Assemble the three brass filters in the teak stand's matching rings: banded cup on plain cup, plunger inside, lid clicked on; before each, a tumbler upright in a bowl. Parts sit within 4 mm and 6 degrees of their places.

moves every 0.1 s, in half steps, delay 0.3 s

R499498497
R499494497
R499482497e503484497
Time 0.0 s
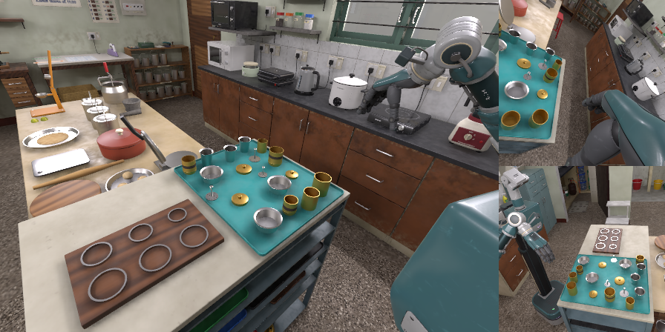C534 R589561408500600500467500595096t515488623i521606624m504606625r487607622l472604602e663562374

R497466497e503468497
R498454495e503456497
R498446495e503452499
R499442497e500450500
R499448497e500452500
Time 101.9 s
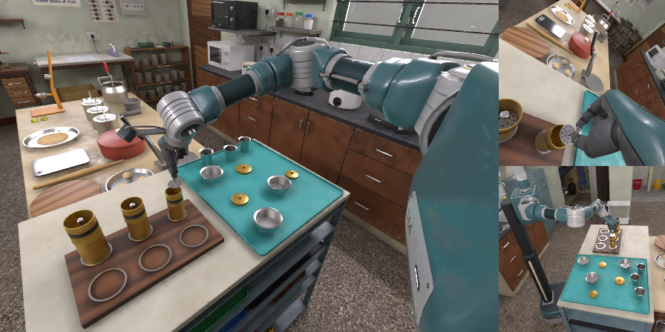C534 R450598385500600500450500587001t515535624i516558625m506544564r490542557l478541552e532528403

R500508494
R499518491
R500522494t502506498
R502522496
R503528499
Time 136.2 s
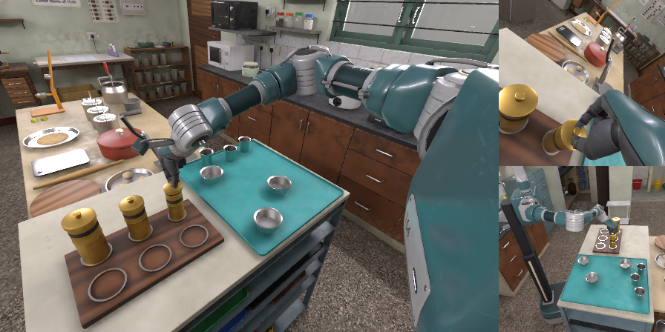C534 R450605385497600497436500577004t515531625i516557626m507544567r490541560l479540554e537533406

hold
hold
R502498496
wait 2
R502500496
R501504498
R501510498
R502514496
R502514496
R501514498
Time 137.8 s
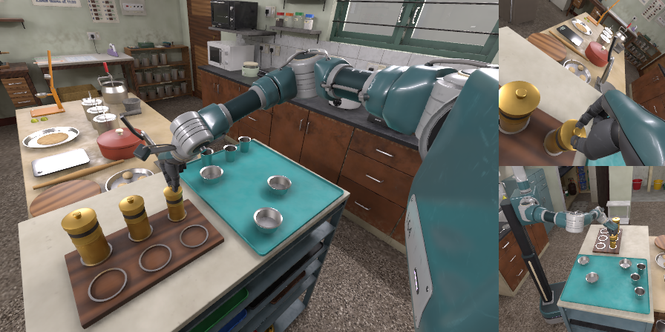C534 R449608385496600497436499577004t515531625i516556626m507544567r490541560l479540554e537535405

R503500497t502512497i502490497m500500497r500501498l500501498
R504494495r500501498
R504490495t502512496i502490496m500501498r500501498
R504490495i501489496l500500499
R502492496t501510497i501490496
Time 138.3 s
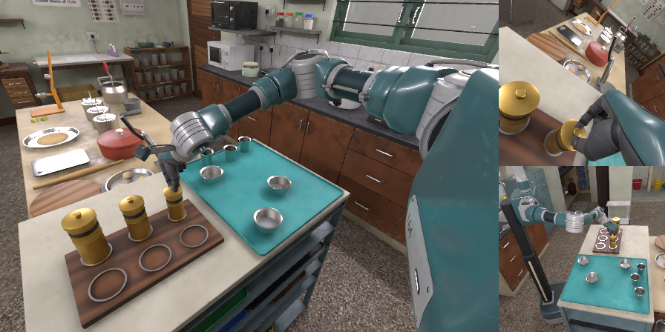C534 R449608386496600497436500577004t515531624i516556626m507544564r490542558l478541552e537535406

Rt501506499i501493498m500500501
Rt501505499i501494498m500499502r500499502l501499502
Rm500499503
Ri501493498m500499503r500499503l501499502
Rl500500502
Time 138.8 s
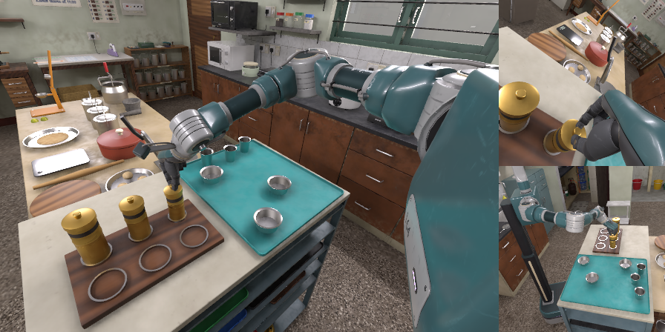C534 R450607385496600497436500577004t515531624i516557626m507545564r490543556l478542551e537534406

Rt500504499i500495499l500500501
R502504496t500501500i500499500m500500499r500500499l500500499
R502508496t500499500i500501500
Rt500499500i500501500
Rt500498500i500502500
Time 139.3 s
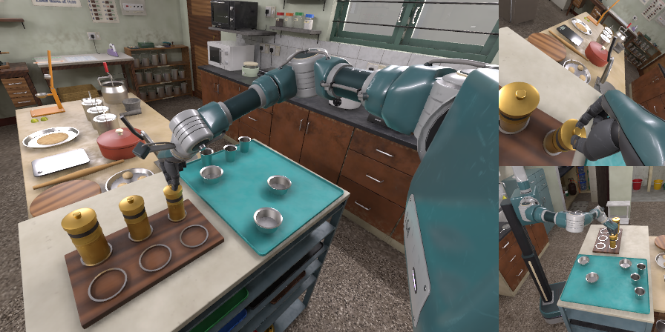C534 R449607385496600497436500577004t515531624i516557627m507544567r490542560l478540554e537534406

Rt500498500i500503500
R501498498t500494500i499509499m500500501r500500501l500500501
R501486498t500494500i499511499m500500502r500500503l500499504
R502470496501500498500t500497500i499508499r500500504
R502454496504500495500t500501500i500503500m500500502r500500504l500500503
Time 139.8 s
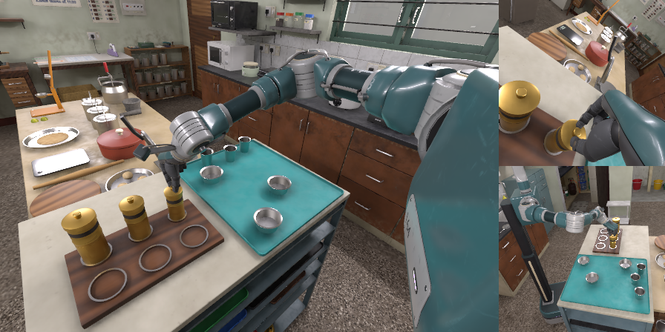C534 R450608385496600497436500577008t515528625i516559626m507544566r490542558l478540553e537535406

R501448498504500495500m500500502l501500502
R502456496503500497500i500499500m500500502r500500502
R502470496503500497500m500500502r500500502l500500502
R501484498m500500502l500500502
Rm500500502r500499501
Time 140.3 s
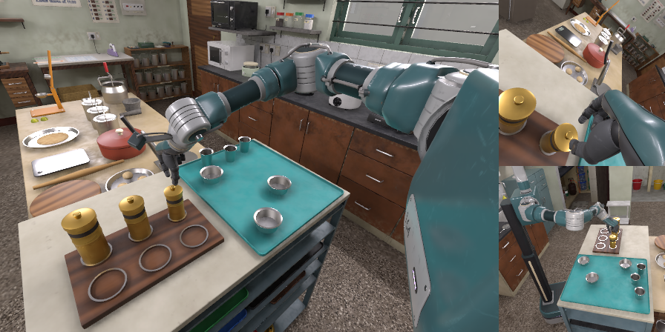C534 R449598385499600499436500577016t515525625i515569626m507544569r490542563l479540557e537530406

Rm499500502
Rm499500502r500499501
Rm500500502
Rt500496501i500506502m500500507
Rt500484502i500519502m499502523
R502498496t500471500i506530500m498531545
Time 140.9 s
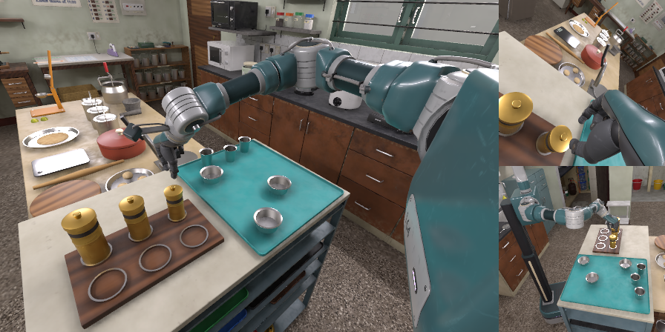C534 R450596385500600500436500577015t515525625i515568626m506543573r490540566l478539560e537529406

Rt500468497i505527497m499555544
Ri504518497m500552526
Ri504509498m502535506
Ri504504499m502516500
hold
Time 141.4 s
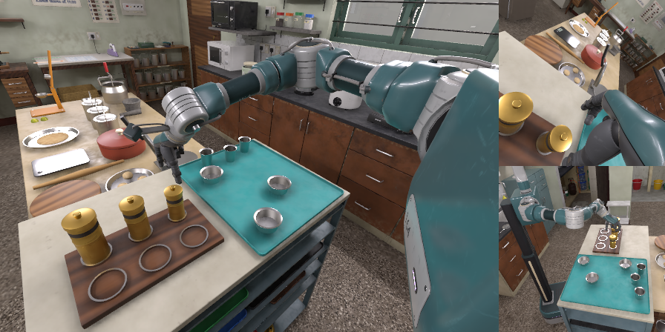C534 R450595385500600500436500577090t515492624i520602625m505591626r490540566l479539560e537529406

hold
hold
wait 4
R504498500501492503500t500508502i500497501m500496500
R511500509504484506500t500514502i500491501m500491500
R527512535507476509500t500516501i500489500m500489500
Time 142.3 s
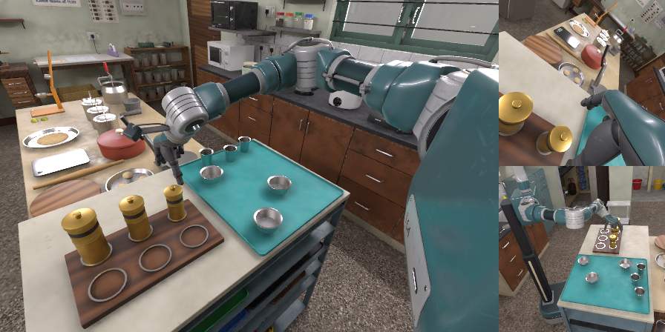C534 R450595385500600500436500577096t515488623i524604625m507607626r490540566l479539560e537529406

R542526556508470512500t500511500m500489500
R549534565508470512500t500509500i500497498m500489500
R547536564508470512500t500511500i500494499m500488500
R542538560508468512500t500513500i500489500m500488500
R541538558507466514500t500510500i500488500m500488500
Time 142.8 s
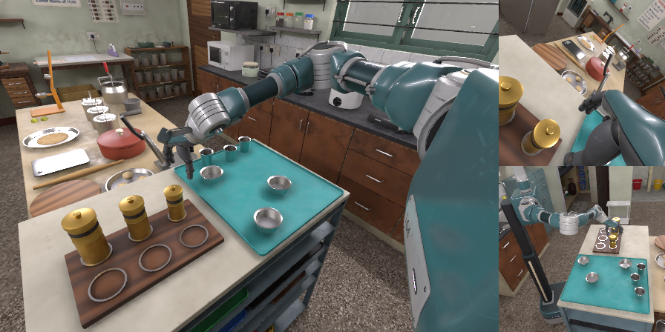C534 R457600397491599505421490560070t515506625i524592625m507591626r490540566l479539560e554531412

R544540561506466513500t500509500i500488500m500488500
R548540567505466515500t500509500i500488500m500487500e575506502
R551544572502466516500t500509500i500488500m500492500e565510498
R553548576502466516500t500503500i500495500m500494500e554520496
R555550578502468516500t500503500i500495500
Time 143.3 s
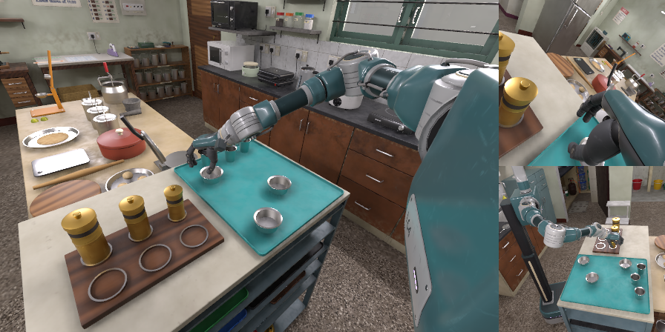C534 R469611414478597507408477532035t515523625i524574626m507572626r490540566l479539560e576535414

R553548578502470516500t501504499m500496499r500500499
R543536565502476512500t500502500m500499500r499500500e484500502
R530524542501484509500
R513508520500492504500t500499500r500500501
hold
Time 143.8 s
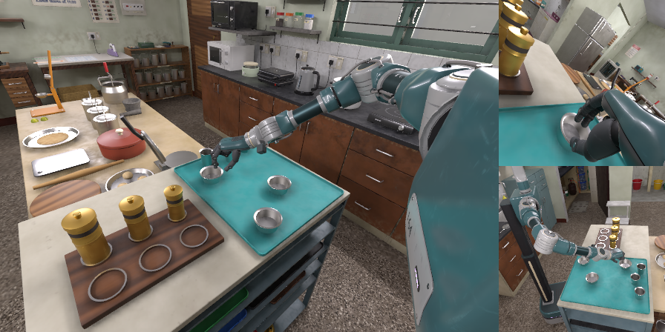C534 R483624435465594501407465505021t515529624i524566626m507565625r490540566l479539560e583537414

hold
hold
R493510497502500501500
R483524495
R481534494
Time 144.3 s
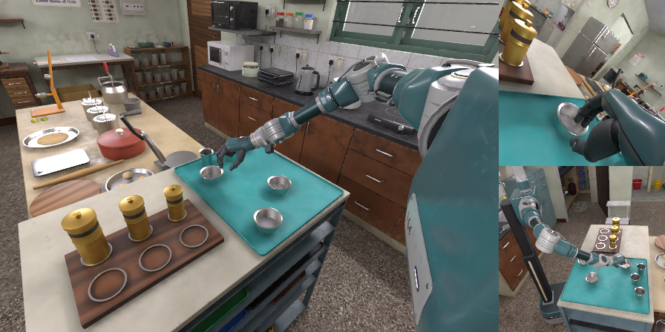C534 R484625438463593500407463501022t515528624i524565626m507565626r490540566l478539560e581537414

R483532495
R489528495
R491524494
R495514496
hold
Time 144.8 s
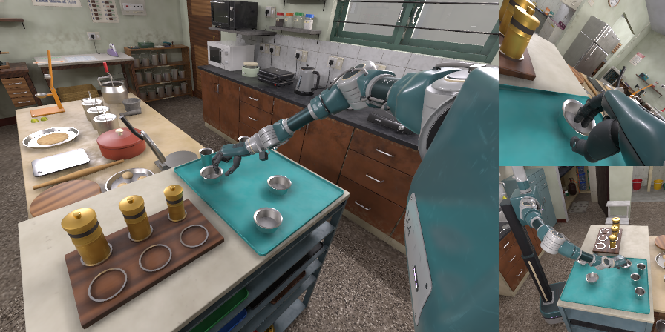C534 R480633437463593501407463501022t515528624i524565626m507565626r490540566l478539560e575543413

hold
hold
Rt500505500i500494500m500494500
R501500498
Rt500505500i500494500m500494500
Rt500505500i500494500m500494500
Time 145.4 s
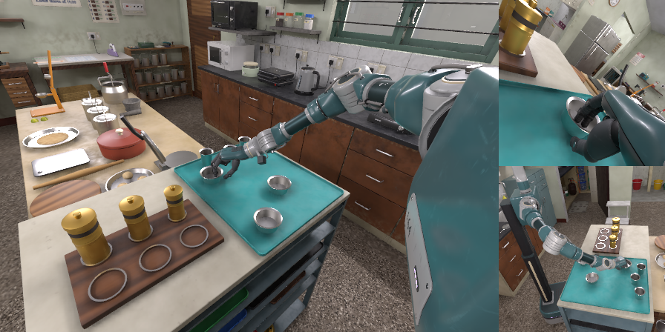C534 R479635437463593501407463501020t515529624i524564626m507564626r490540566l478539560e574545413

Rt500504500i500494500m500494500
Rt500504500i500494500m500494500
Rt500505500i500494499m500494499
Rt500502499i500498499m500498499
Rt500507497i499497498m499497497r500500498l500500499
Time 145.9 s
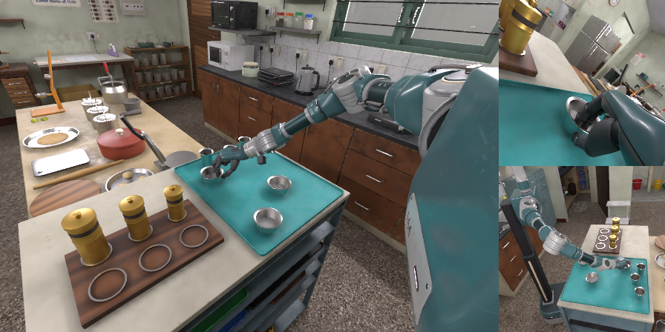C534 R479635438463593501407463501003t515536625i524555626m507555626r490540566l478539560e574545413

Rt501511496i498495498m499495497r500500497l501500497
Rt501512496
R500494496r500500497l501501497
R502472496499500502500i499494498r500500497
R501446498r500500497l500500498
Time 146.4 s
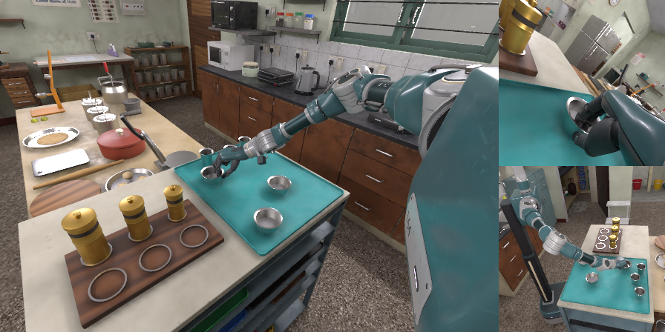C534 R479635438463593501407463501001t515537624i524554626m506553625r490540564l479539557e574545413

R503416499500496500500r500500497l500500498
R502396496500494500500
R496390488500494500500m499494497r500501497l500501498
R490394472500492500500
R481412447500490500500
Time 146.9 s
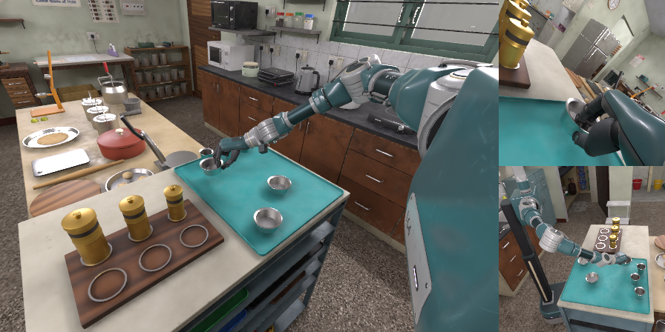C534 R479619437462592500408462499001t515538624i524553626m506553626r490540560l479540554e579534414

R470432425500492500500r499501498l500501498
R462456407500492500500
R459476399500492500500e466478499
R458486397500492500500r500502499e461488499
R458488397500492500500
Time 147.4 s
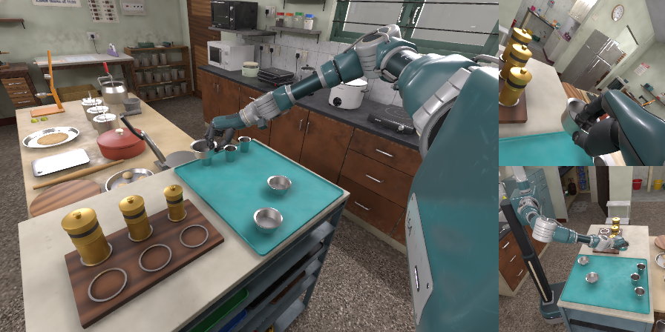C534 R472599422462592497408462492001t515537624i524553626m506553625r490542556l478542551e580520414

R459488395500492500500
R459488395500494500500e469532502
R459488395500494500500e469550502
R460488395500492500500e463552500
R460488397501492503500
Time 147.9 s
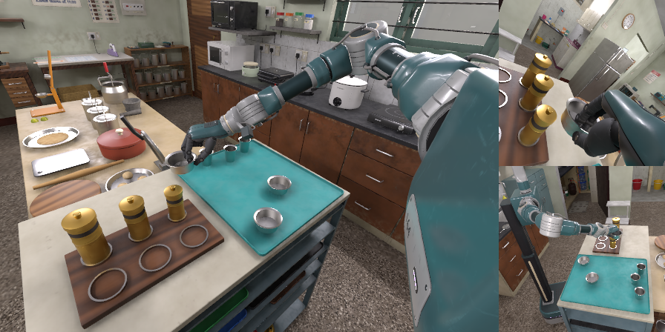C534 R460596395463593494408462486001t515537624i524553626m506553625r490543556l478542551e571522414

R458486397501494503500
R458486397499494502500
R459488395499492502500e429512484
R458488397499492502500
R458488397500494500500
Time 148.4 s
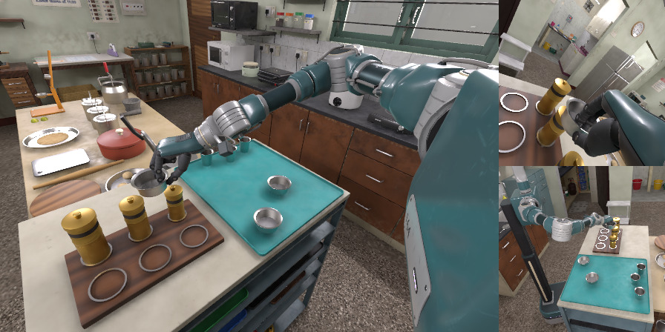C534 R448593367463593492409462480001t515537624i524553626m506553625r490543556l478542551e557533413

R460500397500494500500
R462516403499492502500
R469548423499492502500
R478578443500494500500
R489596469499494502500e493600469
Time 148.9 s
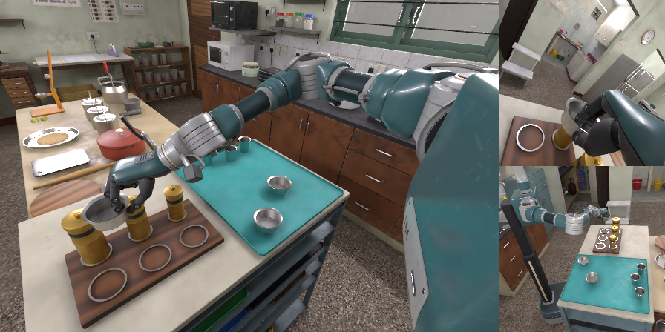C534 R436593340464593489411462474001t515537624i524553626m506553625r490543556l478542551e535538405

R496600488e518614473
R503584499499496502500e522594477
R503560499e516564481
R501528498i498493497m500495497e509532489
hold
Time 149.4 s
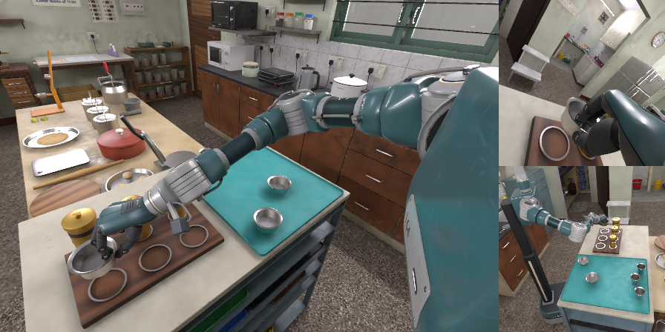C534 R433617333465593487412462470001t515537624i524553626m506553625r490543556l478542551e533561397

R502500496502500501500
hold
R501502498
R501520498497500501500e507524492
R499540497497500503500e516546483
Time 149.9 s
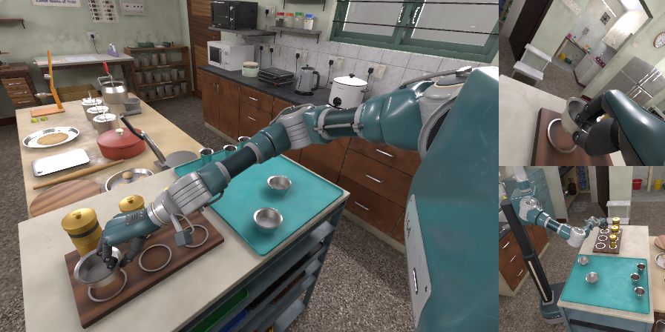C534 R433621333464593488413462469001t515537624i523553625m506553625r490543556l478542551e534565395

R499546497497500503500e518552477
R499538497e515544478
R501530498499502502500
R501520498
R501510498
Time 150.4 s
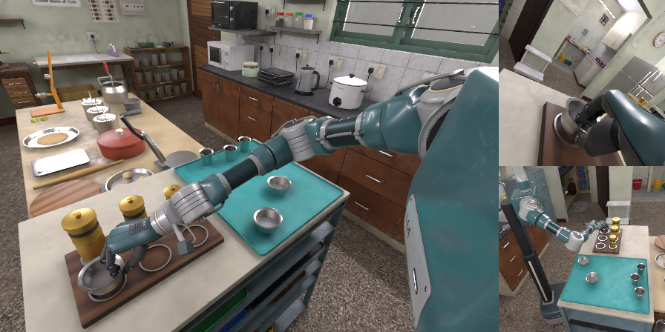C534 R432630333463592485413460470001t515537624i523553625m506553625r490543556l478542551e538575391

hold
Rm500496498
hold
Rt501508498i499495499m500497499
Rt500503499i500498499m500499499e502506496
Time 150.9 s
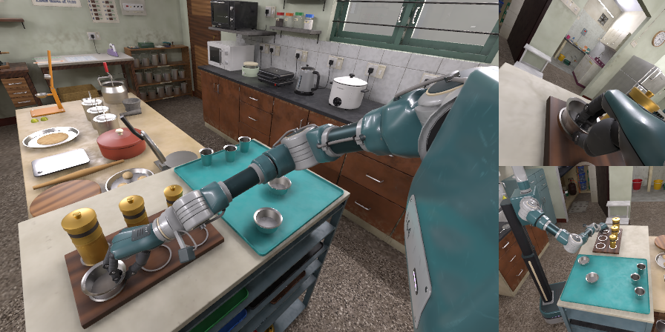C534 R432633333463592486413460470001t515537624i523553625m506553625r490543556l478542551e539578389

R501502498t500499500i500500499m499500500
Rt500499500i500501500m500501500
Rt500498500i500502500m500502500
R502500496t500498500i500503500m500503500
Rt500494500i500507500m500507500r500499501l500499501
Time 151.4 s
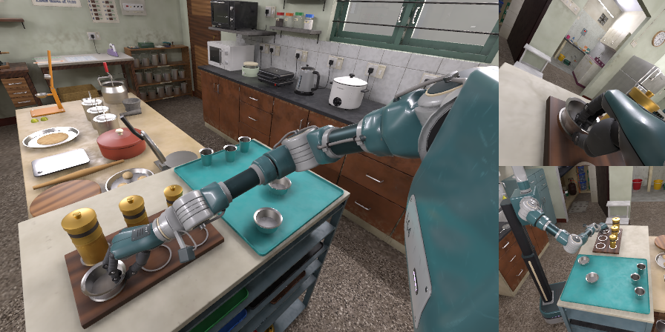C534 R432633333462592486413460470004t514536624i524555626m506555626r490543556l478542551e539579389

Rt500492500i500510500m500509500r500499502
R503496497r500498506l501498505
R511478500t501498500r500499504l501499503e511498509
R521460506502502501500r500499506l501499506e523494518
R539452520502508501500r500499505e542498524
R555456535502516501500l500499504e562502527
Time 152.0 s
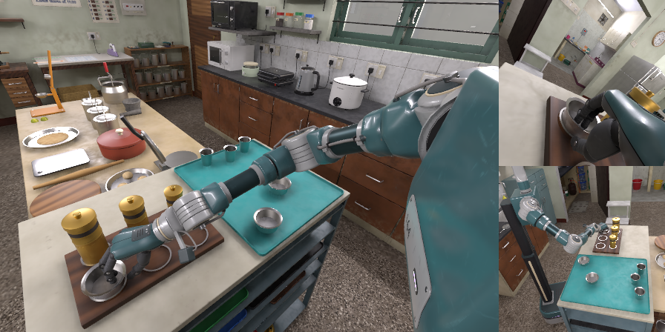C534 R433632333463592486413460470022t514528624i524565625m506565626r490541560l478540554e540579390

R570474550500516500500e579500530
R578488558500514500500r500500501e593506525
R582496564501516498500e608522509
R583498562501518498500e615530493
R583500562501520498500e617526483
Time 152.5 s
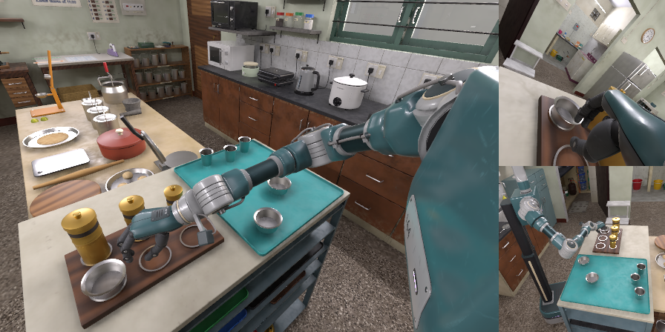C534 R446623342461592490411460479022t515528624i524565625m506565626r490540565l478539559e559580397

R582500564500520500500e615518478
R582500564500518500500e613508477
R584500564501518498500e607496475
R584500564501520498500e603486475
R582500564503520499500e599478475
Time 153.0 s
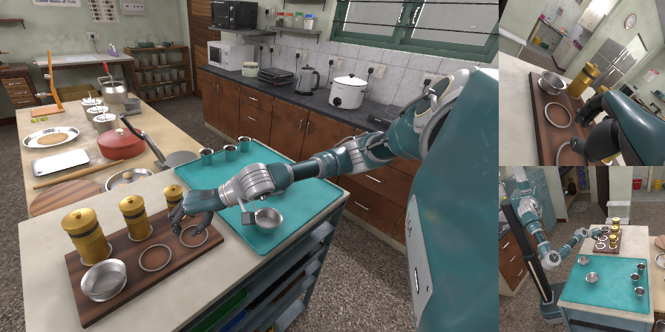C534 R469622360460592497408460494022t515528624i524565625m506565626r490540566l478539560e590585392

R583500562503520499500e594472476
R583500562500520500500e590464474
R582500564500518500500e585460472
R582500564501518498500e581466460
R584500564501520498500
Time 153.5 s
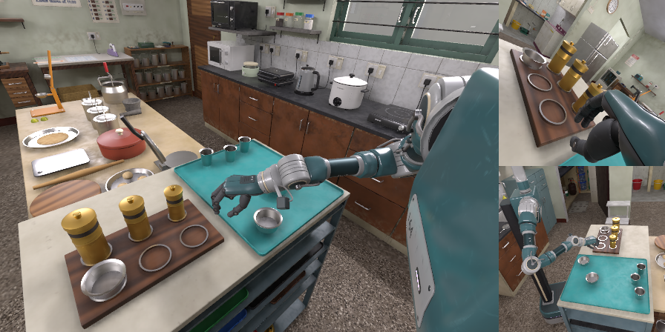C534 R492622378461592504408461510022t515528624i524565625m506565626r490540566l478539560e616579385

R584500564501522498500
R582500564501520498500e561460460
R582502564500520500500e557464456
R584502564500520500500e550456462
R584502564501518498500e541450473
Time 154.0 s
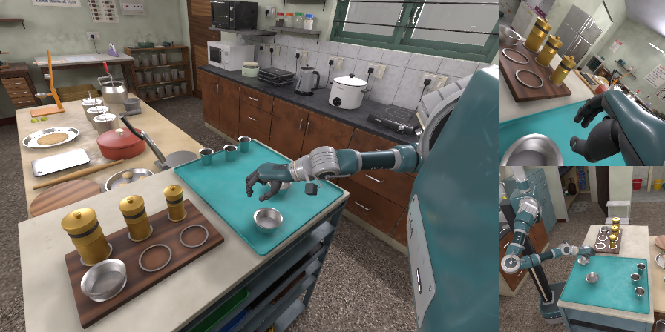C534 R514621395463592511411462526022t515528624i524565625m506565626r490540566l478539560e636568375

R582504564501516498500
R575508561501516498500e527462481
R555514544501516498500e517492474
R534520527500516500500
R515514510
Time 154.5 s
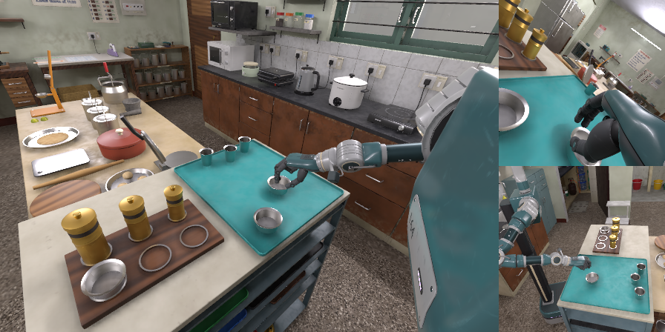C534 R537622413466593516416462540022t515528624i524565625m506565626r490540566l478539560e646556367

hold
hold
hold
hold
R496500498
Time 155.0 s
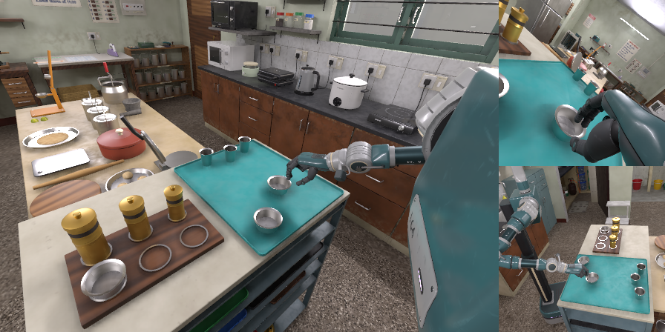C534 R544625418467593519420462547022t515528624i524565625m506565626r490540566l478539560e648558363

hold
hold
R498500499
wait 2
R494516500
R489530500
R486536503
